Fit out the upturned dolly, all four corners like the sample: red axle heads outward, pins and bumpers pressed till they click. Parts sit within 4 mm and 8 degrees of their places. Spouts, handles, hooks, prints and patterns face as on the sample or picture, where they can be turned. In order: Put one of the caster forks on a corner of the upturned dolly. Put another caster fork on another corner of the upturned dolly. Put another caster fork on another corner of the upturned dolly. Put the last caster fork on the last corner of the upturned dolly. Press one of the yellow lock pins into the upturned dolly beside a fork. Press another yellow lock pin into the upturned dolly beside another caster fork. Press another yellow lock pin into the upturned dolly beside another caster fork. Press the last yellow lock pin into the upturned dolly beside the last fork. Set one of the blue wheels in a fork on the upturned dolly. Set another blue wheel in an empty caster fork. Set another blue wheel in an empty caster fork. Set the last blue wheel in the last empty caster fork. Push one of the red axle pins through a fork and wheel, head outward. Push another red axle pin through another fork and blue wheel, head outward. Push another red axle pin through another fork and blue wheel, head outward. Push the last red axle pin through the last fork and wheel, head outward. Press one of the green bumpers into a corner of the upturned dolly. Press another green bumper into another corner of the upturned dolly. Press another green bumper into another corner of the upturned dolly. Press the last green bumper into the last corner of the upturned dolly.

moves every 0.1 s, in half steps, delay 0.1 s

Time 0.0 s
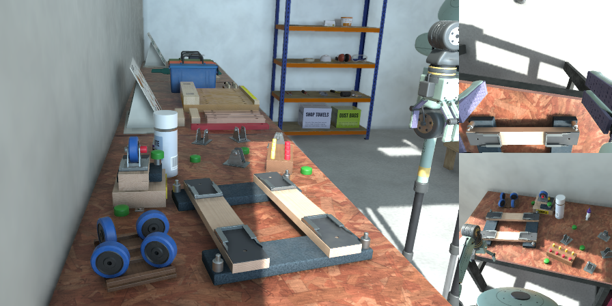C518 R631569521500600500530500405120e711546540

hold
B503501499
B510505497
B521510493
B531514490
B540518487
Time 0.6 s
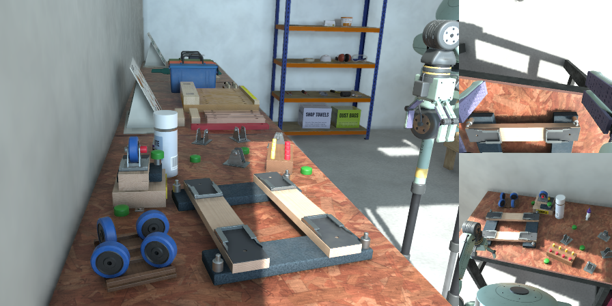C518 R625569518499600500529500404120e706546537

B546521485
B553524483
B556526482
B559527481
B558526481
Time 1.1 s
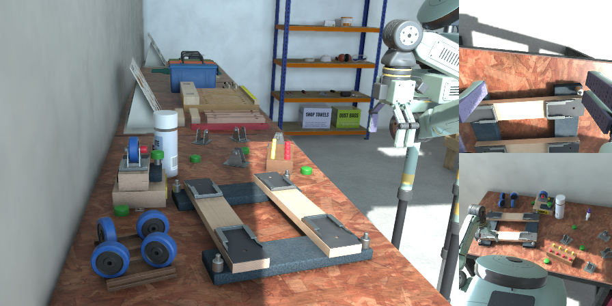C518 R594569505500600500522500403120e679546520

B557525482
B553524483
B549523484
B541519486
B534515489
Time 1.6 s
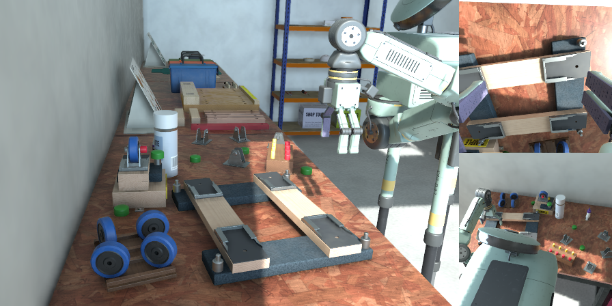C518 R561570493500600500516500401120e646546502

B524511492
B514507495
hold
hold
hold
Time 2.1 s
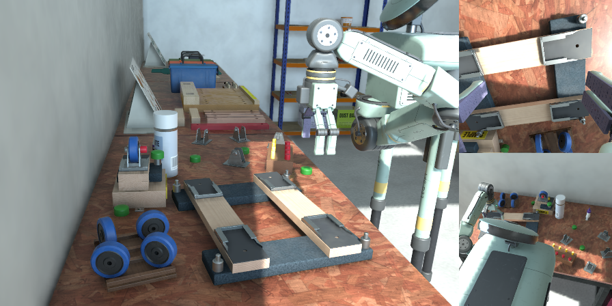C518 R551569490500600500514500401120e632546496

hold
hold
hold
R493496520500502500460e489508494
R485496539500504500460
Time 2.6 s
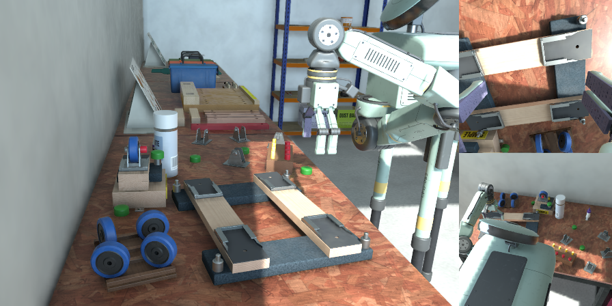C518 R551569492500600500513500401119e632547496

R478502565500508500460
R472510587500510500460
R469516593500512500460
R467520596500512500461
R467522596500512500500
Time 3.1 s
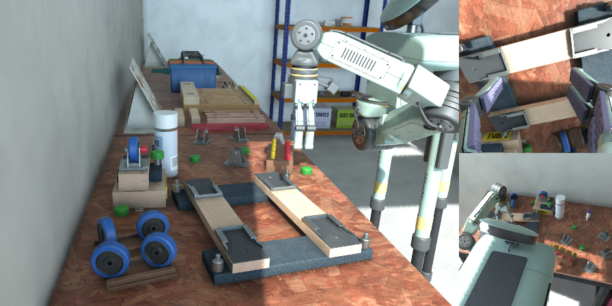C518 R544571511500600500505500400084e626546495

R467522596502512500500
R467522594502510500500e438504497
R467524596502510500500e435500502
R467524598502512502500e432496507
R467524594500512502500e424502508
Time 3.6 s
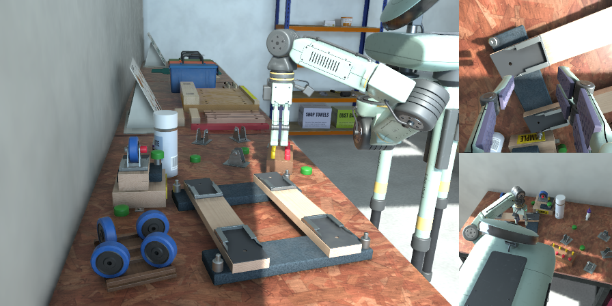C518 R535578538501600500494500400058e610545495

R467526594500512500500e421498515
R467526594502512500500e425490522
R469524595502512502500e426488528
R469526593500510502500e422494531
R467526594500510502500e406516532
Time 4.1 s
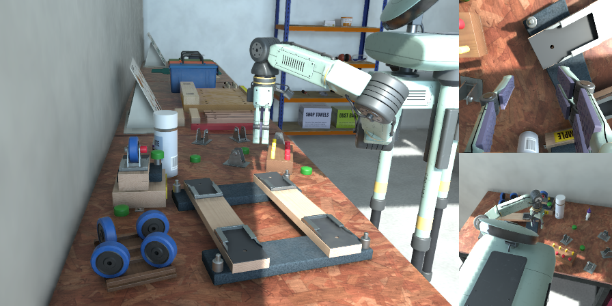C518 R526585564500600499483499401058e589543500

R467526594502512500500e405520538
R466528592502512500500e419506546
R467528596502512502500e421504554
R467528596500510502500e411528555
R468530591500510502500e415534559
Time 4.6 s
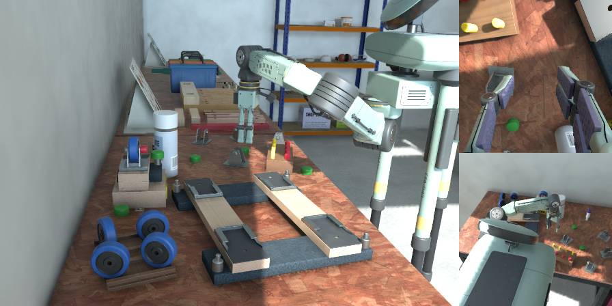C518 R517592590500600499472500404058e564545513

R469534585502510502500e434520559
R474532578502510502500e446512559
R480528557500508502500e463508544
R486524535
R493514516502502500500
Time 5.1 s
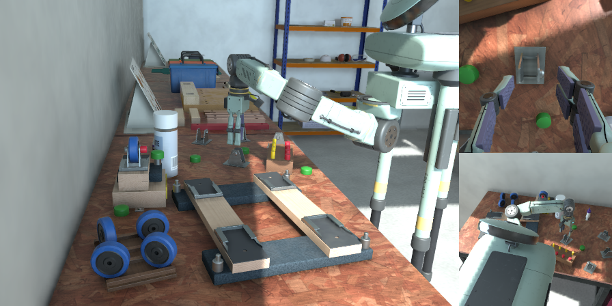C518 R510601611500600499465499406058e546551528

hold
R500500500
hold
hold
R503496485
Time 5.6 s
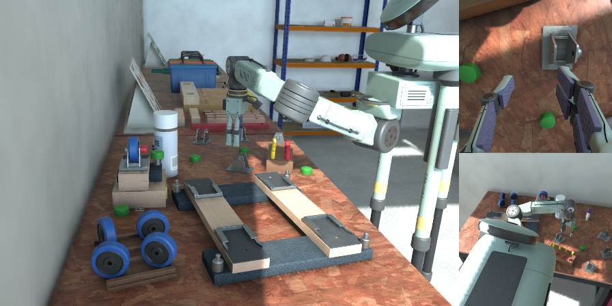C518 R509602612500600500464500407058e545552530

R507492470
R510492455
R511498451500500502500
R510504457e528500466
R507504470
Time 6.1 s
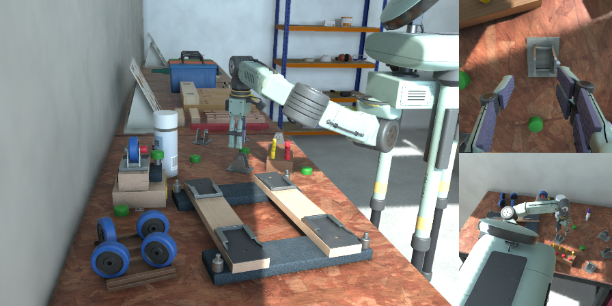C518 R511601602499600500464500407058e550553522

R503504485
hold
R500500500
hold
R500502500
R501516496
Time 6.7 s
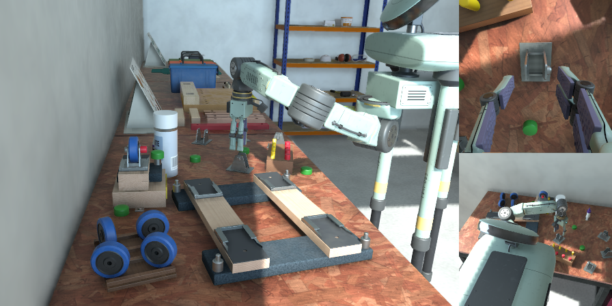C518 R512602599500600500464500407058e553553519

R500530492
R501538494500498500500
R501542496
R502538498
R500530498
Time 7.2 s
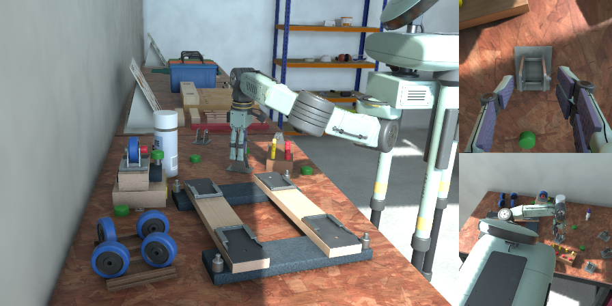C518 R512611598500600500465500406058e553557517

R500516498e500502500
R500504500
hold
R500500500500500500474
hold
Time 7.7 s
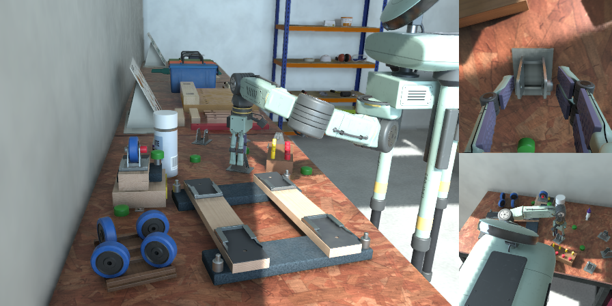C518 R512614598500600500465500406058e553558517

hold
hold
hold
hold
hold
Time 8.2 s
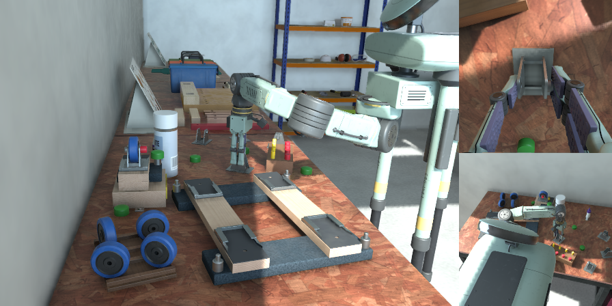C518 R512614598500600500465500406042e553558517

hold
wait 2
R500478500
R503456493
R513448463500506500500
R526452430500512500500e554490453
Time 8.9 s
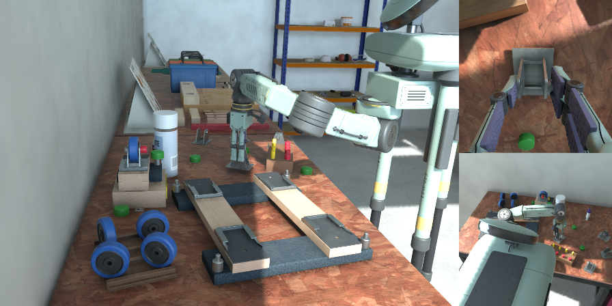C518 R513609597500600500465500406042e553557517

R532464411500516498500e570500440
R534474402500518498500e576512439
R534482402500518498500e576522441
R536486398498518498500e590506447
R536488400498518498500e597492455
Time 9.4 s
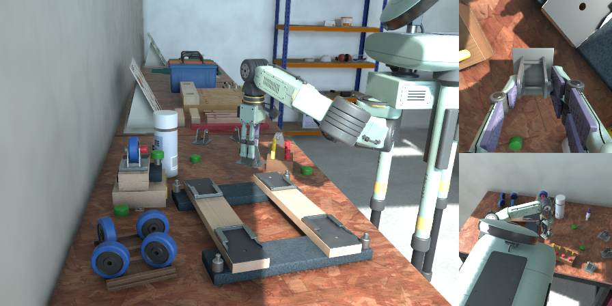C518 R521600573499600501451500413042e572559501

R536488402500518500500e604484466
R534490400500518500500e604490470
R536490398500518498500e602490479
R536490400498518498500e597492486
R536492400498518500500e590504489
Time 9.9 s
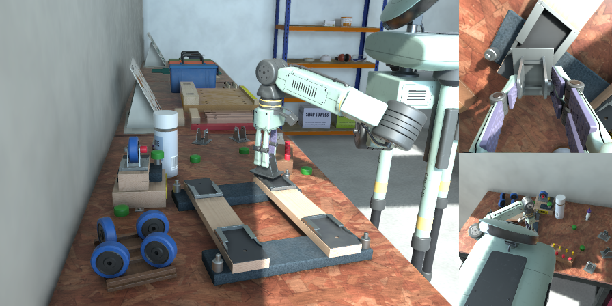C518 R531597546500600501437500422042e601557491

R534492402500518500500e587496498
R534492400500518498500e580492503
R536492400498518498500e575488508
R536492400498518500500e567498508
R534492402500518500500e554508506
